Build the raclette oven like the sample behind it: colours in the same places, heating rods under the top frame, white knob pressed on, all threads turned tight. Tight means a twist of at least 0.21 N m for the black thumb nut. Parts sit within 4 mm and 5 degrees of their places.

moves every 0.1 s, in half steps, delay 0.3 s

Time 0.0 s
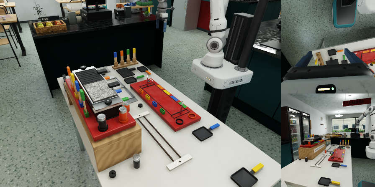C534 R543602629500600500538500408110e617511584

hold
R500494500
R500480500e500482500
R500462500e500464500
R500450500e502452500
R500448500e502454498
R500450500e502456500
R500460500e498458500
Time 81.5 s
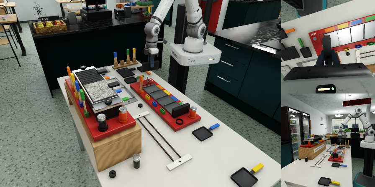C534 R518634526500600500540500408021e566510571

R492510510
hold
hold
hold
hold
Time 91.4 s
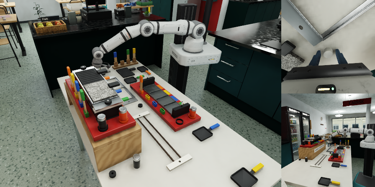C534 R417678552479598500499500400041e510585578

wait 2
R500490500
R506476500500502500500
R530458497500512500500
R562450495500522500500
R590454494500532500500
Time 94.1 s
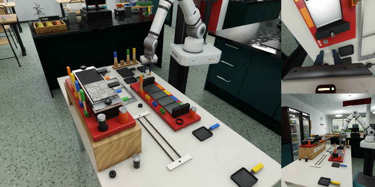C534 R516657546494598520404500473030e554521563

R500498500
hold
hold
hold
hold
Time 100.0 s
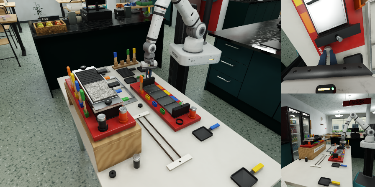C534 R517666546500600500404500473010e548523567

hold
hold
R500526500
R500528500
R500530500
R500534500
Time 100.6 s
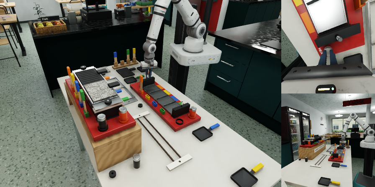C534 R517667546500600500404500473010e548523567

hold
hold
R500536500
R500538500
R500540500
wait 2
R500528500
R500516500
R500504500
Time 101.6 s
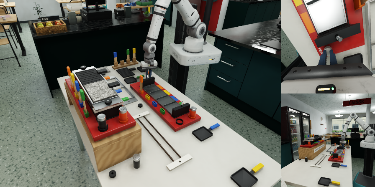C534 R517667546500600500404500473010e548523567

R500494500500500500534
R500492500
hold
hold
hold
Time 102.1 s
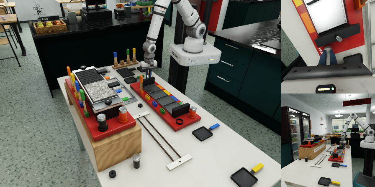C534 R517666546500600500404500473019e549522568

hold
hold
hold
R500508500
R500516500
R500522500
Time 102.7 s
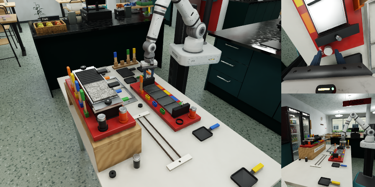C534 R517665546500600500404500473044e549522568

R500520500
R500512500
hold
hold
R500500500500500500460
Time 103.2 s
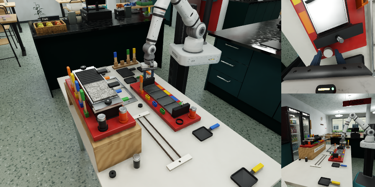C534 R517669546500600500404500473044e546525566

R500502500500500500460
R500502500500500500460
hold
R500498500500500500465
hold
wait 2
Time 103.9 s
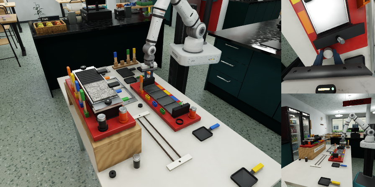C534 R517670546500600500404500473030e546525566

hold
hold
hold
R500494500
hold
hold
R500496500
R500498500500500500512
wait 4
R500502502
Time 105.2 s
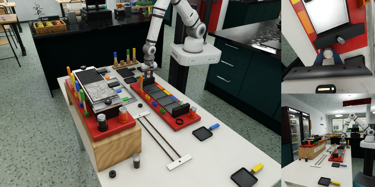C534 R517670546500600500404500473040e546525566

hold
hold
hold
R500486500
R500468500500500500497
R500434508498498500500
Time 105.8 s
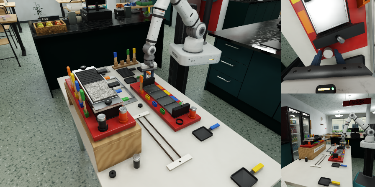C534 R517670546500600500404500473042e546525566

R501416524498496500500
R501442560492492498500
R503490594488486495500
R500520614488484495500
R500526616488482495500
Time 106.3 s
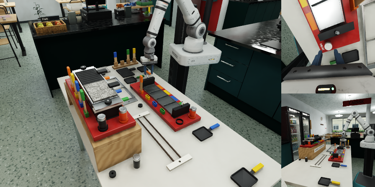C534 R517656551500600497405499470039e554515575

R504524616488482495500
R504524614488482495500
R503522608488482495500
R503520592490484494500
R501512556
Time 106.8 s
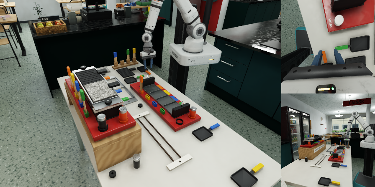C534 R518661580507599486410500457039e545516595

hold
R502500500
R502500498
hold
hold
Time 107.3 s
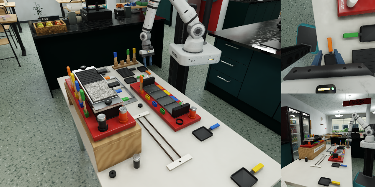C534 R518664593510598482413500451039e541518605

hold
hold
hold
R494532492500496500500
R489562485500494500500
R489564487
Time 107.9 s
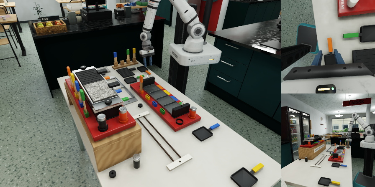C534 R518664593510598482413500451039e541518605

R494542494
R502526500
R502520500
R498512500
hold
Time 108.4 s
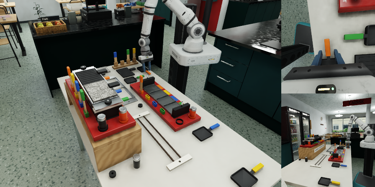C534 R516676591511598482414500448039e531528603

hold
R500500500500500500461
hold
hold
hold
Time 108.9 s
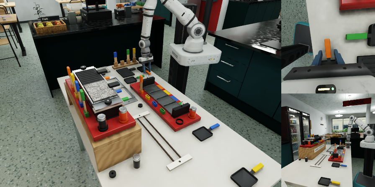C534 R516678591511598482414500448039e530529603

hold
hold
hold
hold
R500488500
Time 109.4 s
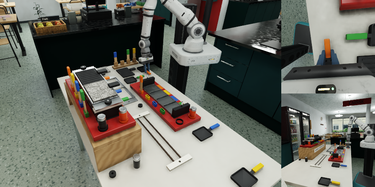C534 R516678591511598482414500448017e530530603

R500470498
R502434496
R505406488500496500500
R516406463500476500500
R525428435500452500500
R530448412500438500500
R533456404500434500500
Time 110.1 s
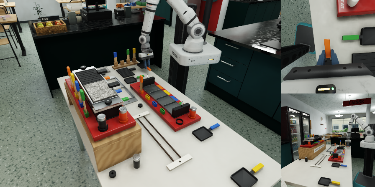C534 R517663589511598483416500446017e543517601

R535456402500432500500
R533458402500432498500
R531458402498432498500
R533458402498432498500
R533458402498432500500
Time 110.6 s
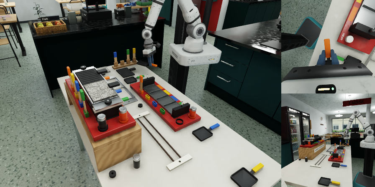C534 R525650567518598492457500410017e556510586

R533462402500434500500
R531476402500434500500
R529494406500434500500
R526530421498444500500
R519562439498458500500
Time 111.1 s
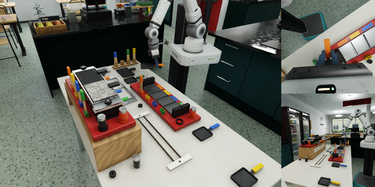C534 R534640542520598504516501401017e566509573

R510594465500478498500
R503604488500492500500
R500582500
R500546502
R500518502
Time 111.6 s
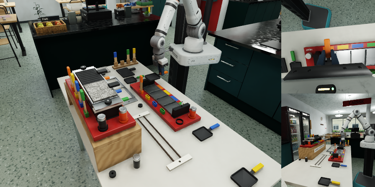C534 R539654526518598511551501414017e561520556

hold
hold
hold
hold
hold
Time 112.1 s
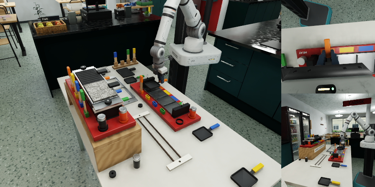C534 R539663526517598511551500414017e558524554

hold
R498514500
R496526500
R498532500
R498526500
R500520502498500500500
R500514500
hold
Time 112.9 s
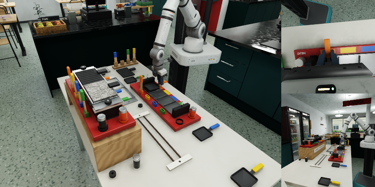C534 R538668526518598511551500414017e555528551

R500504500
hold
hold
R500500500500500500500
hold
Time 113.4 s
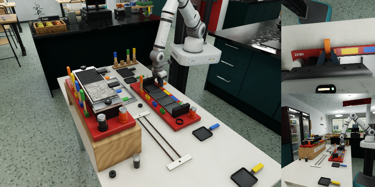C534 R538670526517598510551500414017e555528551

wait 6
R500500500500500500512
hold
hold
hold
hold
hold
R500488500
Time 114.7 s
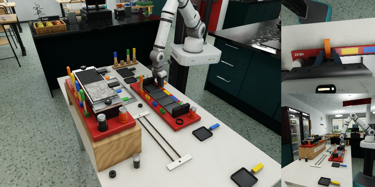C534 R538670526517598510551500414029e555528551

R500470500
R500434502500500498500
R494404508500500500510
R474408533498500504500
R451436560496502506500
R432478579496502508500
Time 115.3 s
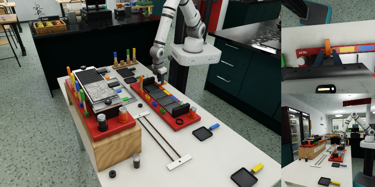C534 R538658527517598510551500414029e560521557

R424510586496502510500
R424532588494500510500
R424540588494500510500
R424544588494500510500
R426544586494502510500
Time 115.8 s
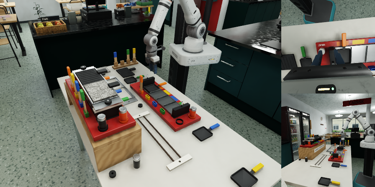C534 R522653545510599505550499414039e555515571

R426542586495502512500
R430540582497502512500
R455526554498500508500
hold
R498502500
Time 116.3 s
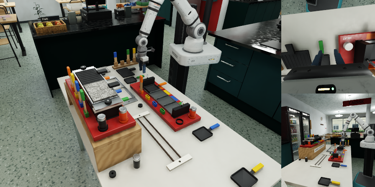C534 R503663567501600500549499413039e541522583

hold
hold
hold
hold
hold
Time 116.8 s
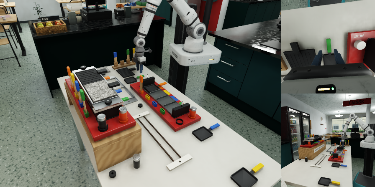C534 R500665570500600500550500413039e539523584

hold
R496532492
R491562484
R493564486
R496542494500502500500
R502526502
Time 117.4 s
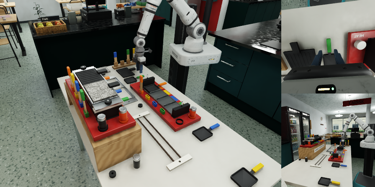C534 R500669569500600500550500413039e536527582

R500520502
R500514500
hold
hold
R500498500500500500461
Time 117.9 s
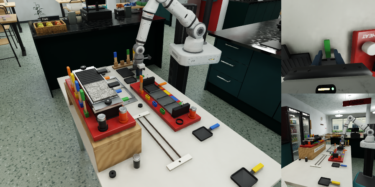C534 R499678568500600500549500413039e531533580

hold
hold
hold
hold
hold
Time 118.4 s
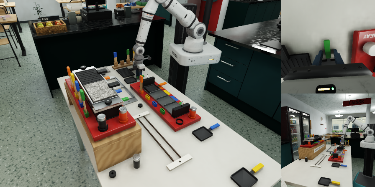C534 R499678568500600500549500413027e531533580

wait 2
R500488500
R504472498
R521442485
R541418470
R556408455500498500500
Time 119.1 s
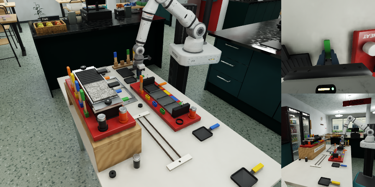C534 R499677568500600500549500413017e533531580

R566410449
R567416445
R569420443
R575434434
R578452424
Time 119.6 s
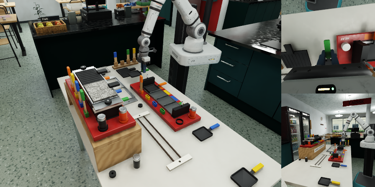C534 R512657558500600500549500413017e553514578

R580476416
R582494412
R580506408
R575512404498498498500
R571514400
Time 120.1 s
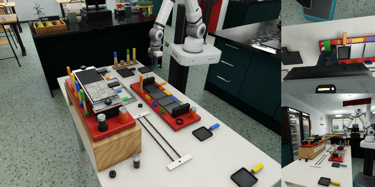C534 R531644540500600500549501413017e570507573

R567514399
R565514397500500500500
R561514393
R557514391
R553514389
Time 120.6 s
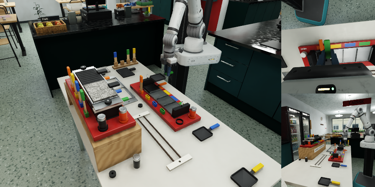C534 R550647516500600500550500414017e578511558

R549514389498498498500
R545518390
R535540404
R524560427
R512562461
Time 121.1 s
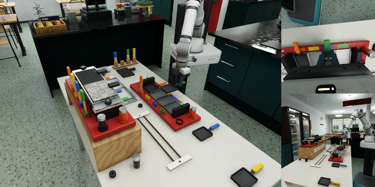C534 R564650488500600500551500414017e584521542

R503548486
R500526500
hold
hold
hold
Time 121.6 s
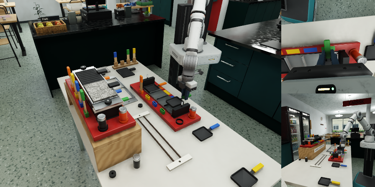C534 R569663475501600500551500414017e584532531

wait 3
R498514500500500502500
R496528500
R498532500
R498526500
R500520502
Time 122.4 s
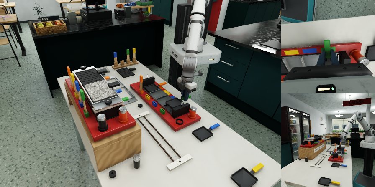C534 R568665475500600500551500414017e584534530

R500514500
R500508500
hold
hold
R500500500500500500500
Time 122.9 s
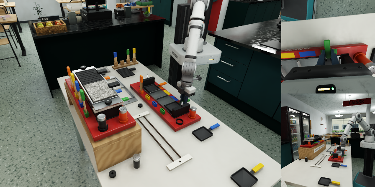C534 R568670475499600500551500414017e583536528

hold
hold
hold
R500500500500500500512
hold
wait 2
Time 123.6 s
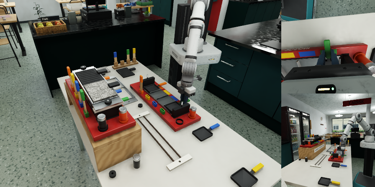C534 R568670475499600500551500414017e583536528

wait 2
R500488500502500498500
R500470500
R502434498
R508406490500500500510
R526406465
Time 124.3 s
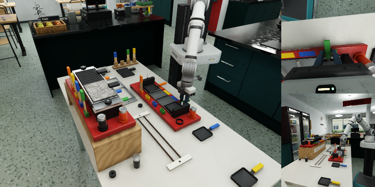C534 R568669475500600500551500414029e583535529

R545430436
R560468413500500500500
R563496405
R565516405
R565524405500502500500
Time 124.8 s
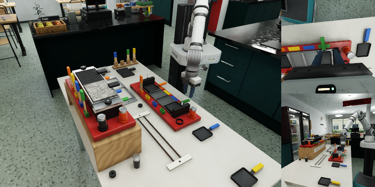C534 R574650466500600500551500414039e590529532

R564534407
R562542409
R558554415
R550560425
R532544452
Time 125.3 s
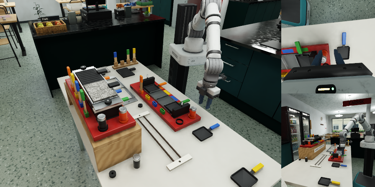C534 R591655442499600501550501413039e598548518

hold
hold
hold
R500500500
hold
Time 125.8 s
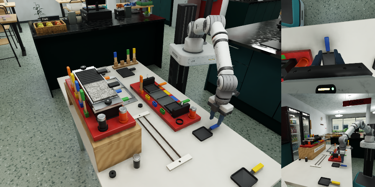C534 R600665429499600501550501413039e602563511

hold
hold
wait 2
R498534500
R496564502
R496566502
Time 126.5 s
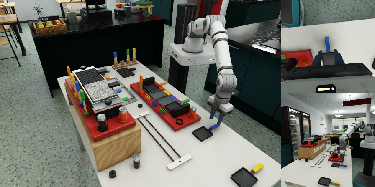C534 R600665429500600500550500413039e602563511

R498540500
R500526502498498498500
R500522500
R500514500500500500500
hold
